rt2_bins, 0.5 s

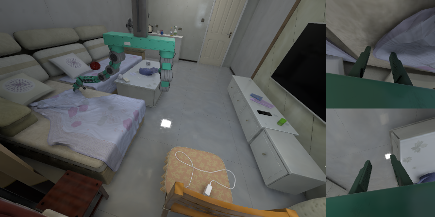R 319 -214 657, 17 -3 -98, 20 98 0, 50. L 167 943 439, 16 63 -76, -97 25 0, 50. Base. Camera -1172 -230 1334, 78 -2 -63, 5 -100 9

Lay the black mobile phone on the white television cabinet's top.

0 128 128 128 128 128 128 133 129 130 125 128 128 128 231 128 128 128
